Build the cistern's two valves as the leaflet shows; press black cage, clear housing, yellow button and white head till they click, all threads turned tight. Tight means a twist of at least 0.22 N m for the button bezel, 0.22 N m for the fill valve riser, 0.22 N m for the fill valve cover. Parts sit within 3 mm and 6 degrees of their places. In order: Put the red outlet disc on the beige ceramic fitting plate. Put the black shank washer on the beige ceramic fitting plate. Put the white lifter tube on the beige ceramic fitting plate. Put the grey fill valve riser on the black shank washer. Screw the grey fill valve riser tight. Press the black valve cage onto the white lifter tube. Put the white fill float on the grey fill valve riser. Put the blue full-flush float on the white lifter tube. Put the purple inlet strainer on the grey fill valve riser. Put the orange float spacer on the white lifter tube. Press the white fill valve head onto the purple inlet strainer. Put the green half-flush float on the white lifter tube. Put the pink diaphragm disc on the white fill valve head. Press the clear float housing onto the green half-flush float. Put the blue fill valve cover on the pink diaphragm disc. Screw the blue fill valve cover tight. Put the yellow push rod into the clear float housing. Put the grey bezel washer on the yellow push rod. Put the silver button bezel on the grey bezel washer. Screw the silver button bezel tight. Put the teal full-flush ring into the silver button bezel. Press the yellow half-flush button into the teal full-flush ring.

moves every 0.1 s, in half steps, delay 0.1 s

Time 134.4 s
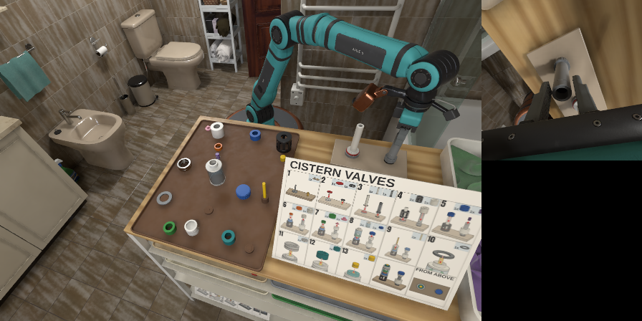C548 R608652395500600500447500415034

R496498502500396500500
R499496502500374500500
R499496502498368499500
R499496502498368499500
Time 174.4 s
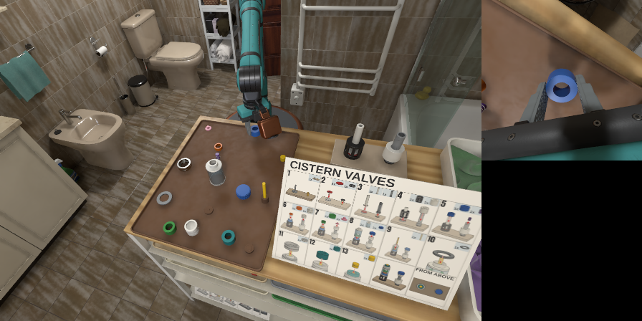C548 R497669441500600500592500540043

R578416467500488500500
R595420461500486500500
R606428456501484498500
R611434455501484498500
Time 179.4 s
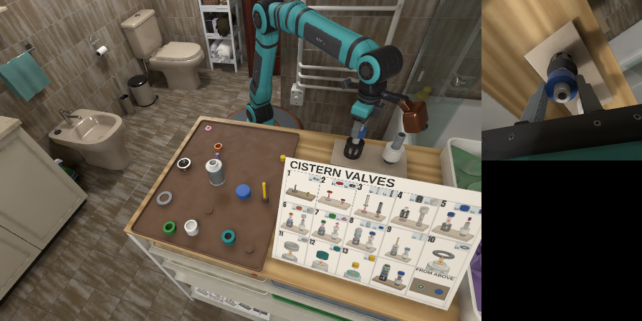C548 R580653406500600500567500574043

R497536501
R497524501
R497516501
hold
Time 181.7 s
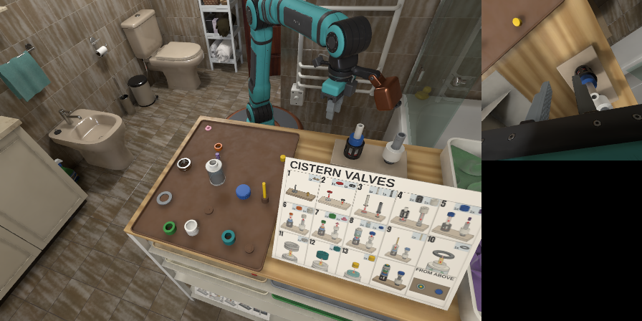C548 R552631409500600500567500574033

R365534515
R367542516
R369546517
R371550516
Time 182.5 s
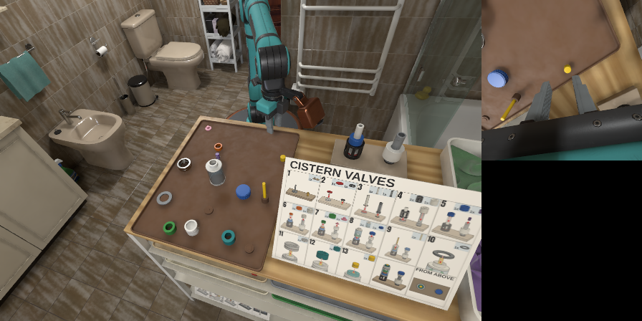C548 R510645412501600500567500574033

R375558514
R375558514
R375556514
R376554517
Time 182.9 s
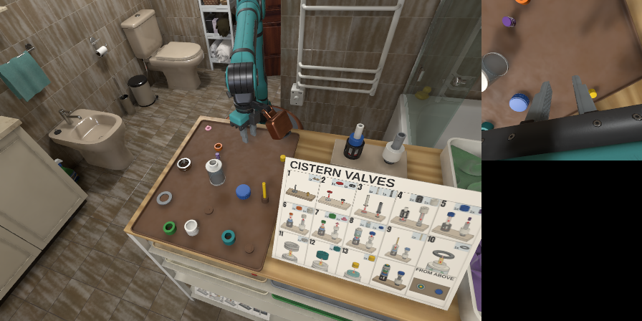C548 R486657414501600500567499574033

R379550516
R391542514
R408532510
R433520507
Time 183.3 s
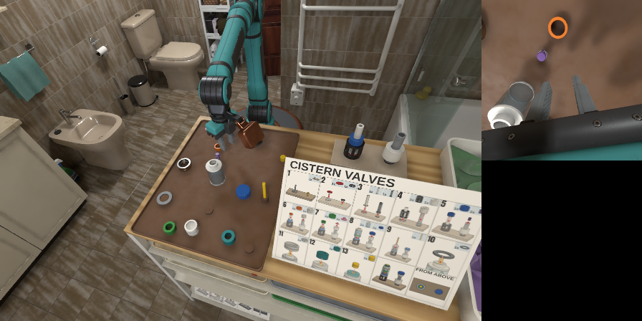C548 R466665416501600500567499574033

R456510504
R479502504
R491498504
hold
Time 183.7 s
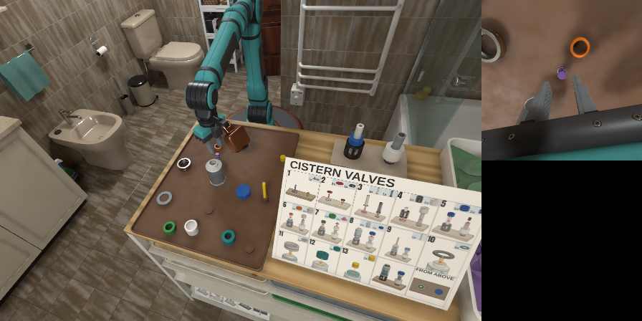C548 R458668417500600500567500574033

hold
hold
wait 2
R505498503
R508498502
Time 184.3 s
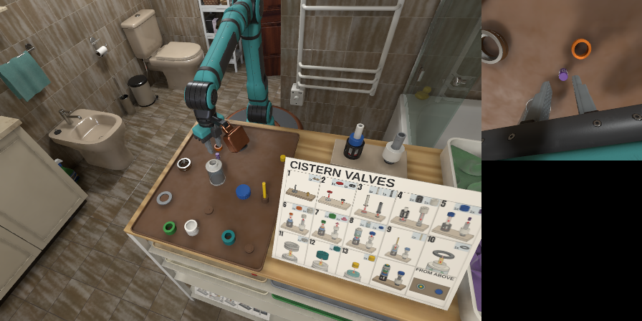C548 R458668417500600500567500574033

hold
hold
hold
R501508503
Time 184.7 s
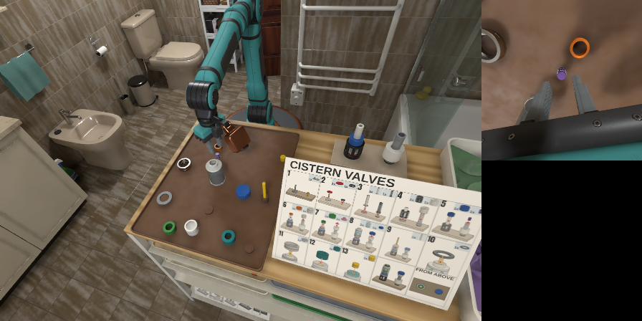C548 R458668417500600500567500574033

R501520503
R501534503
R502540501
R502536501
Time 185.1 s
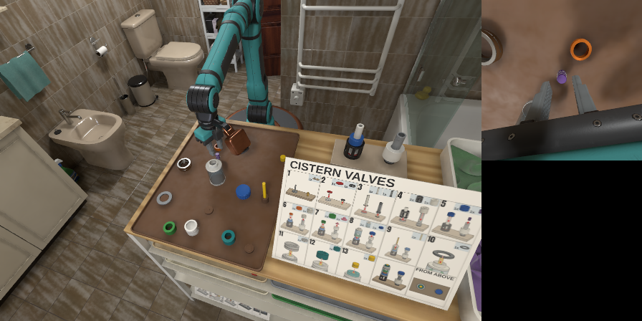C548 R458672417500600500567500574033

R503526502
hold
hold
R501498503
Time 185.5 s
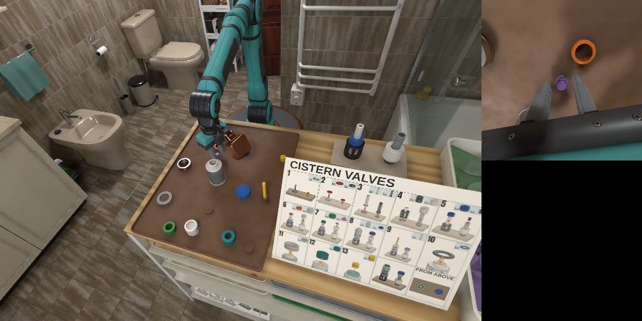C548 R459676417500600500567500574033

R501498503500500500474
hold
hold
hold
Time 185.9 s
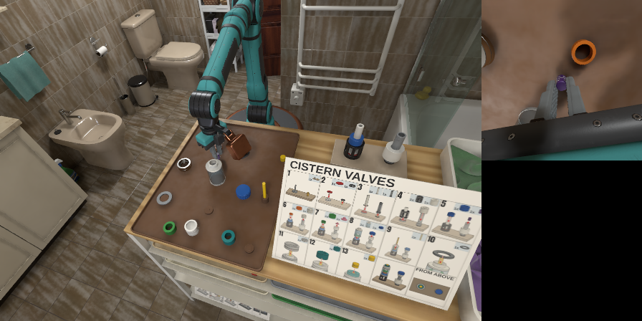C548 R458676417500600500567500574015

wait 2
R501486503
R502474501
R503454502
R512440500
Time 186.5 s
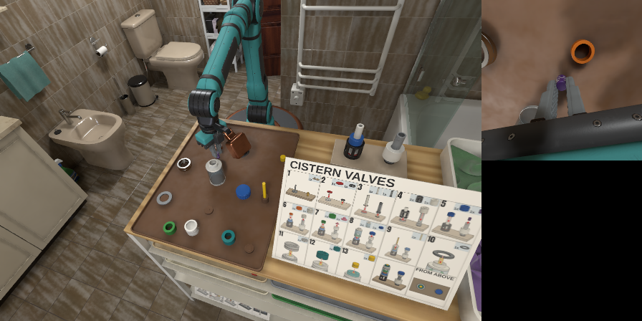C548 R459673417500600500567500574015

R533430496
R558428493
R589432488
R609436486
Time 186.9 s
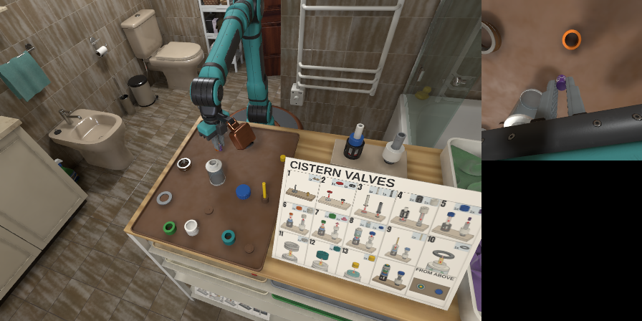C548 R466662416500600500567500574015

R621442484
R625446482
R628450481
R631454480
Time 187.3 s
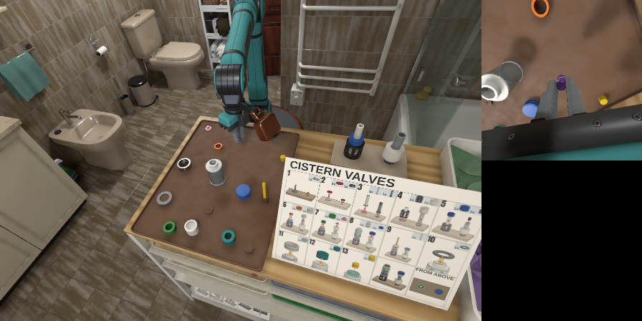C548 R487652413499600500567500574015

R632456481
R632460481
R632462481
R632464481
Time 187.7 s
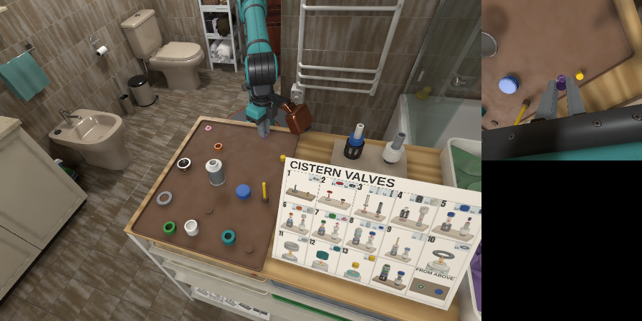C548 R509646410499600500567500574015

R632466481
R633468480
R633472480
R635474481
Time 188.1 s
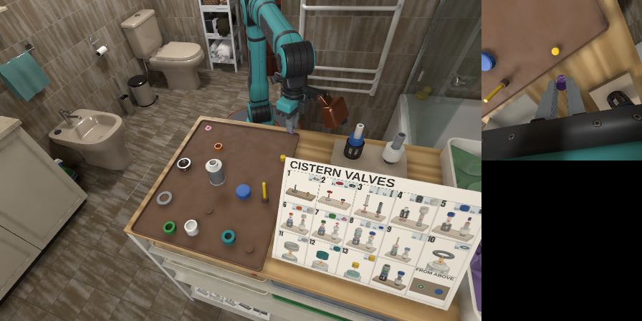C548 R532640406499600500567500574015

R635474481
R635476481
R633478480
R633480480
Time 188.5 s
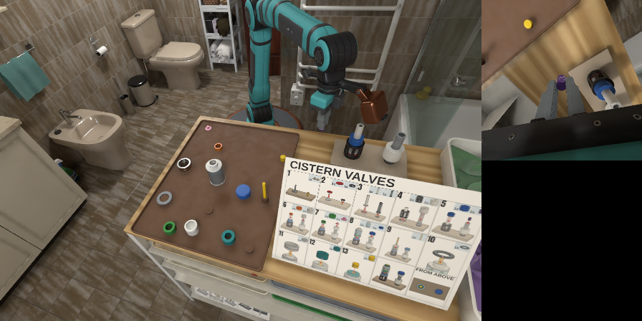C548 R555636403499600500567500574015

R632482481
R635486481
R635490481
R633494480
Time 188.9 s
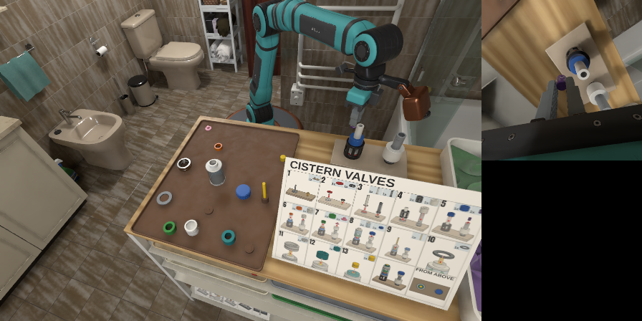C548 R575634400499600500567500574015

R631502480
R625508482
R609516486
R588520490
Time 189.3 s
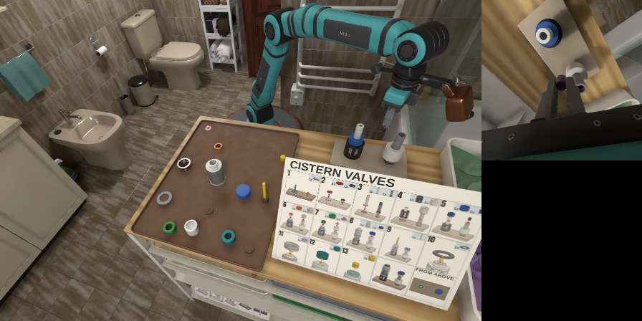C548 R598635397499600500567500574015

R558520493
R535518496
R517508499
hold
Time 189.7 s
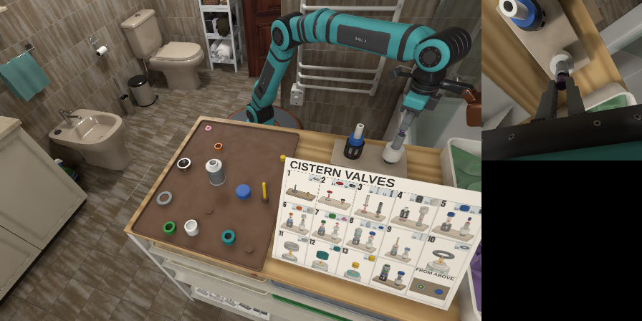C548 R609639395500600500567500574015

hold
R497498501
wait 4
R495496501
R492496502
hold
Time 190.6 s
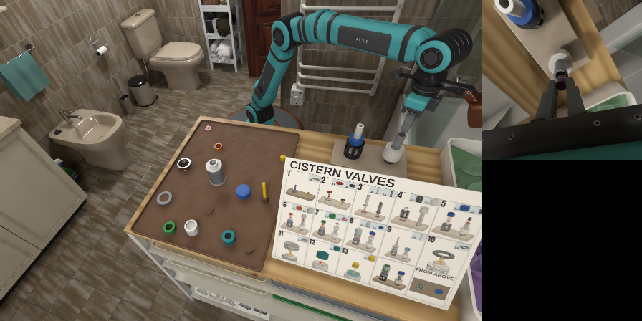C548 R609639395500600500567500574015

hold
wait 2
R499500502
R499504502
R499508502
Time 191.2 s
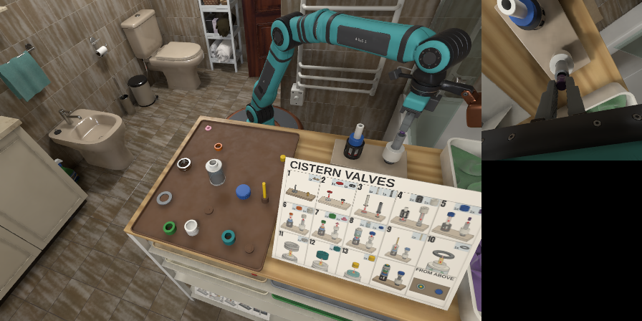C548 R608639395500600500567500574015

R499510502
R497508501
hold
R497502501
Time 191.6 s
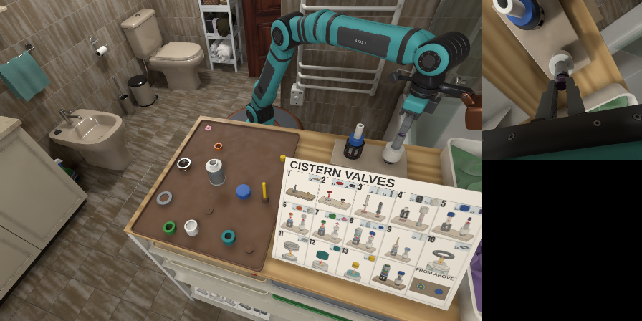C548 R608641395500600500567500574015

hold
R499500502
R500498504
R498498503
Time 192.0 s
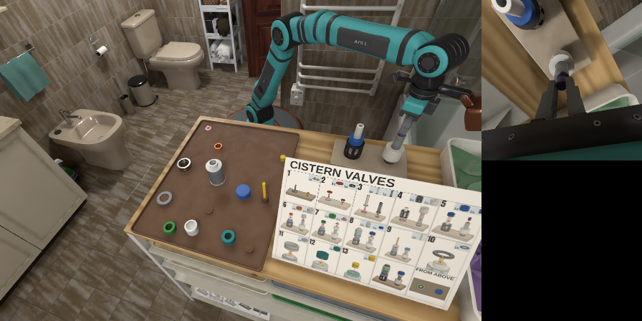C548 R608642395500600500567500574015

R495496504
hold
R495496501
R497498501
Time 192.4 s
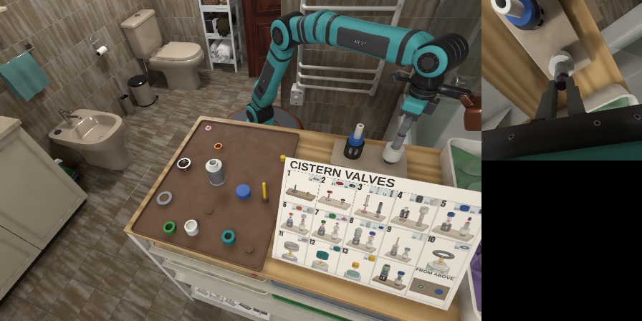C548 R608642395500600500567500574015

R498498499
R500500500
R499500502
R498502503
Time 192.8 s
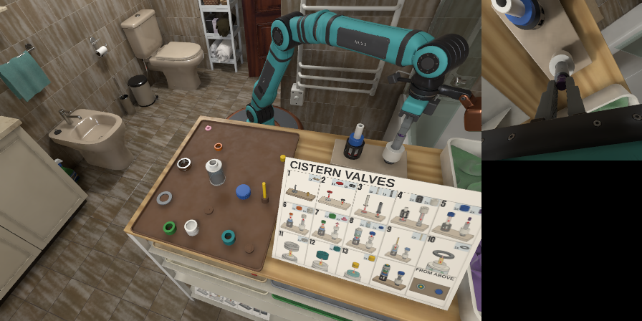C548 R608642395500600500567500574015

R498506503
R498508503
R498510503
R496508502
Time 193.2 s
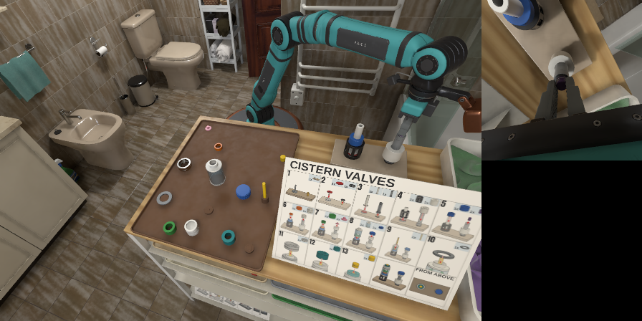C548 R608644395500600500567500574015

R497508501
R497504501
hold
hold
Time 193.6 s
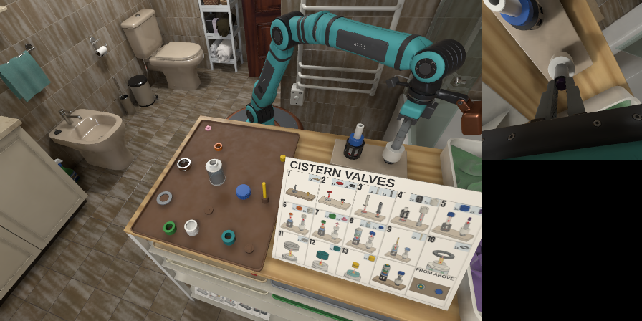C548 R608645395500600500567500574015

R498498503500500500512
hold
hold
R497496501
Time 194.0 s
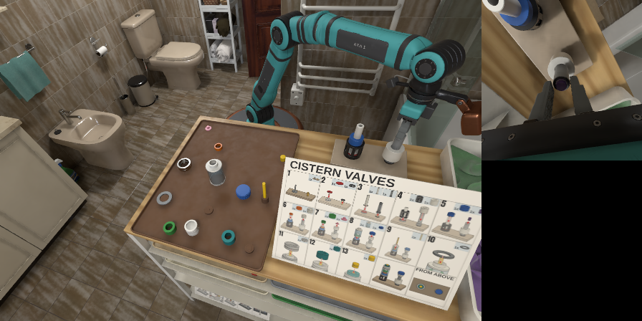C548 R608645395500600500567500574027

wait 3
R496486502
R491474504
R473460507
R450454514
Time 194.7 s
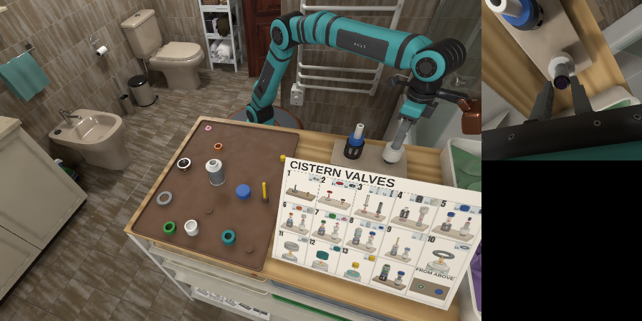C548 R608644395500600500567500574027

R416460524
R388472531498500499522
R370488534
R363498534500500500500
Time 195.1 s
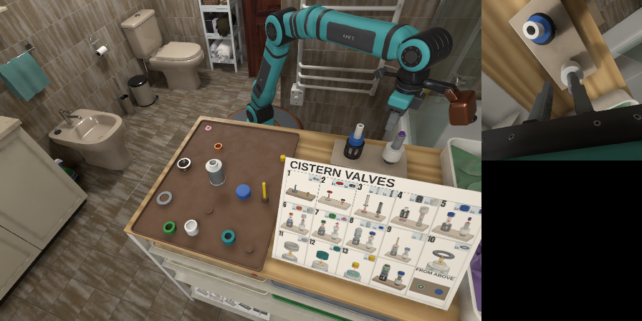C548 R594638399500600500567500574048

R363508534
R363512534
R364516537
R364518537
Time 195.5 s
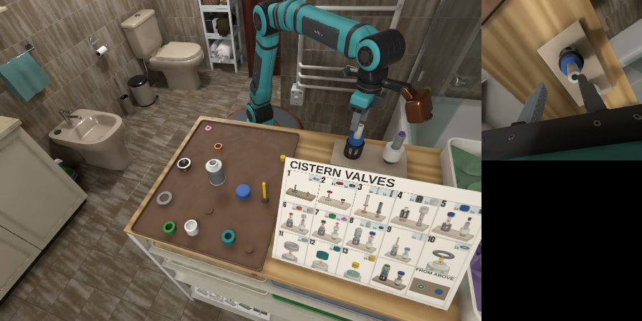C548 R573639403500600500567500574049

R365522535
R365524535
R366526534
R365526535
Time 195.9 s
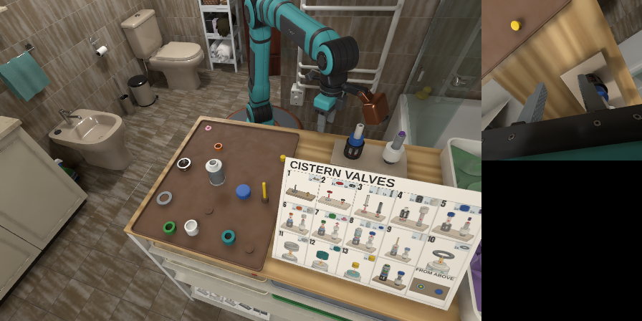C548 R548643409500600500567500574049

R366530534
R366530534
R367532535
R367532535
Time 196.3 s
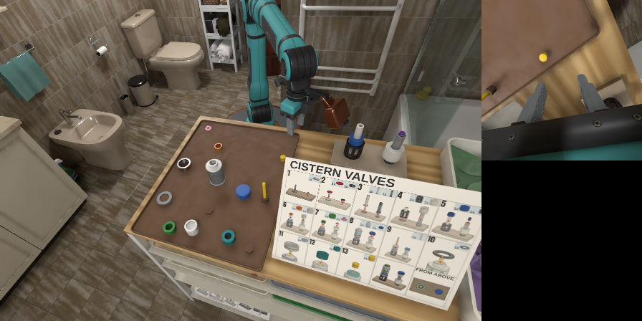C548 R525649415501600500567499574049

R367532535
R367534535
R368536533
R367536535
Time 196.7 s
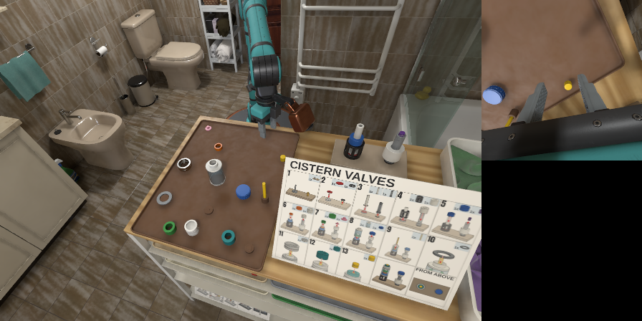C548 R505654419501600500567499574049

R368538533
R370538534
R373538533
R377538531
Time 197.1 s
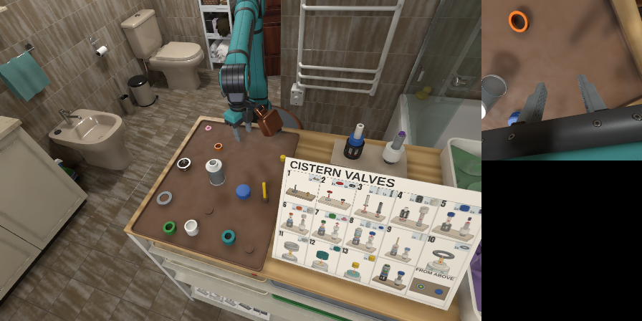C548 R480662425501600500567499574049

R389536529
R408532524
R436524518
R458516512
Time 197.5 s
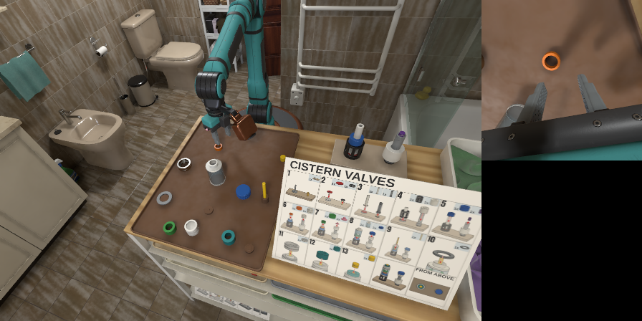C548 R461668429501600500567499574049

hold
R491502504
hold
R502498501
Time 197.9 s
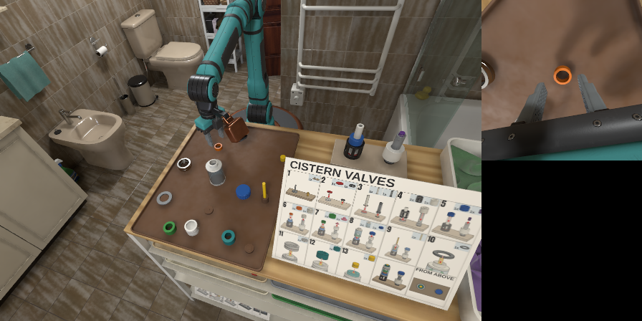C548 R457670430500600500567500574049

hold
hold
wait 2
R503498502
R505498503
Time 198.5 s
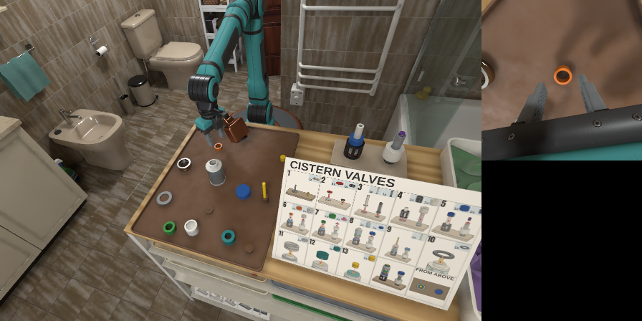C548 R458670430500600500567500574049

hold
hold
hold
R502504501
R502512501
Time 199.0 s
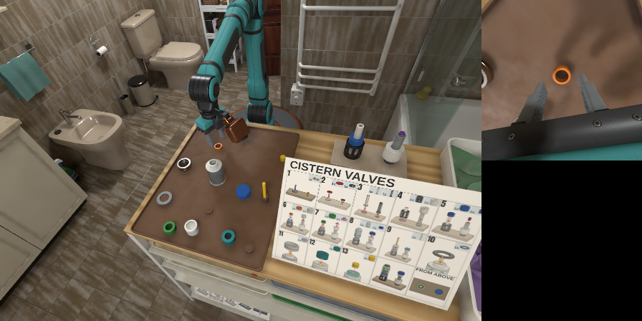C548 R458670430500600500567500574049

R502526501
R501536503
R501540503
R501536503
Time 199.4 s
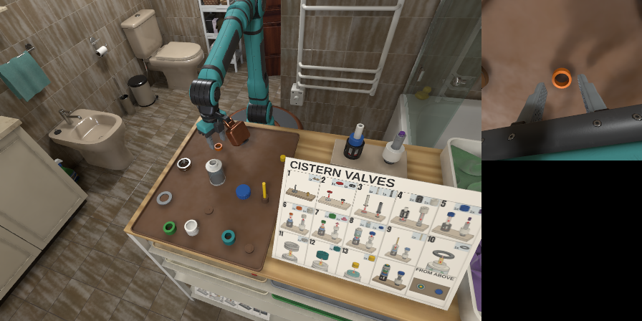C548 R458676430500600500567500574049

R501524503
R501516503
hold
hold
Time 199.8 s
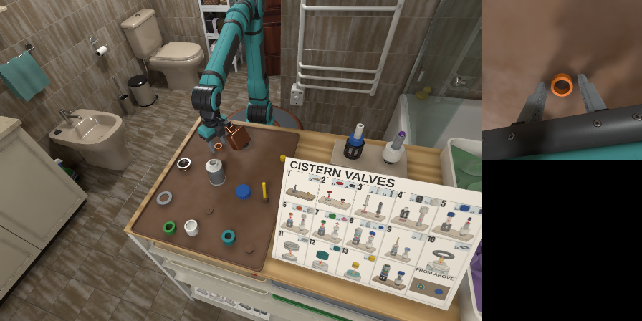C548 R458680430500600500567500574049

R502498501
R502498501500500500472
hold
hold
hold
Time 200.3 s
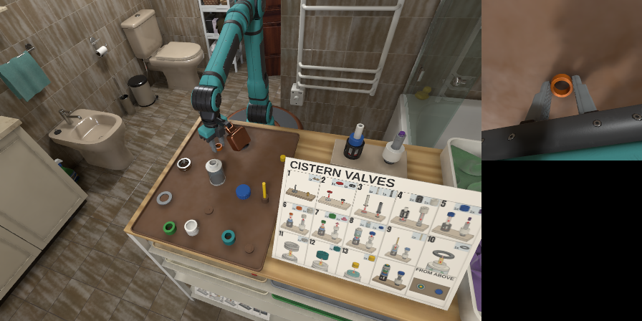C548 R458680430500600500567500574031

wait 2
R501486503
R501474503
R503452502
R510434499
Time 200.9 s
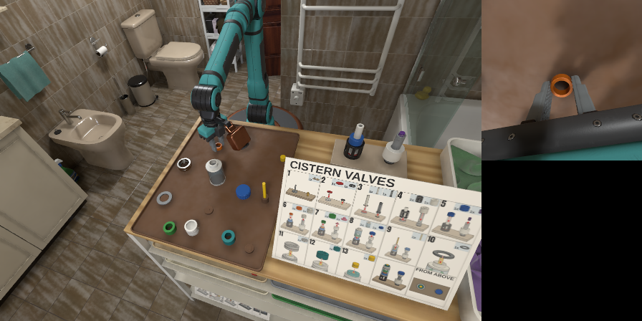C548 R458678430500600500567500574031

R531422495
R555416491
R583420487
R602426482
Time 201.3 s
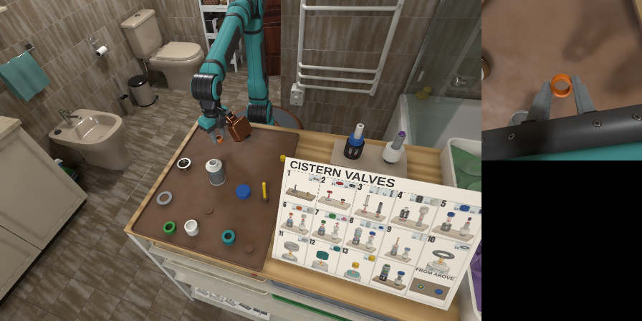C548 R462667429500600500567500574031

R616436478
R621446477
R624452476
R625458474
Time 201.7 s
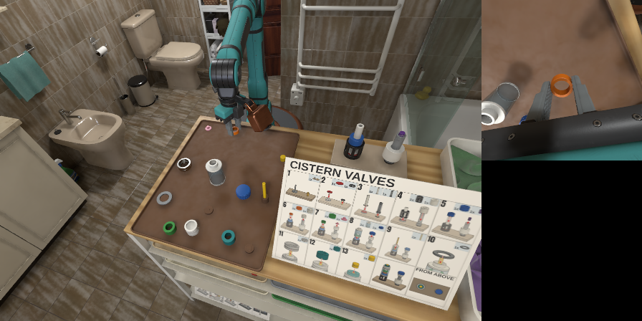C548 R483655426499600500567500574031

R627462476
R628464474
R629466475
R629468475
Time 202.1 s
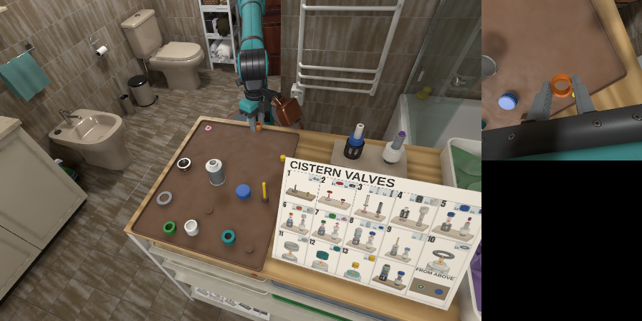C548 R504648421499600500567500574031

R629472475
R629474475
R629476475
R630478473
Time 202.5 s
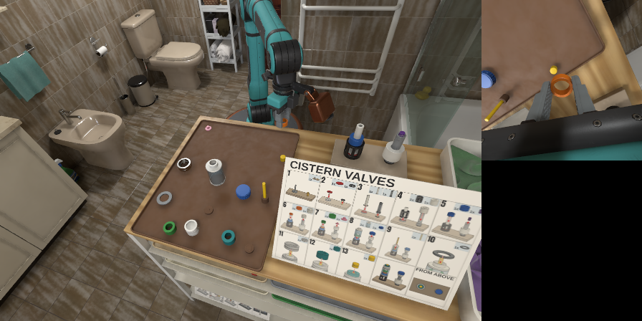C548 R526643417499600500567500574031

R630480473
R630482473
R630484473
R630486473
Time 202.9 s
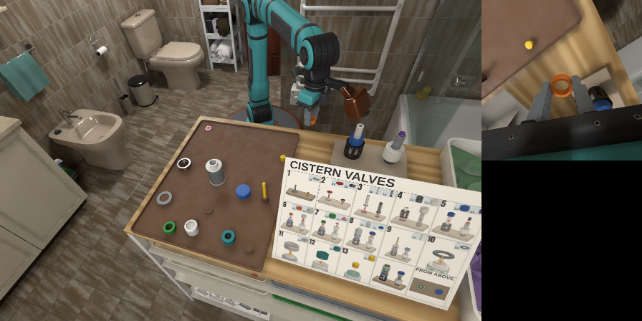C548 R548640413499600500567500574031

R628488477
R623492478
R607496480
R587500482
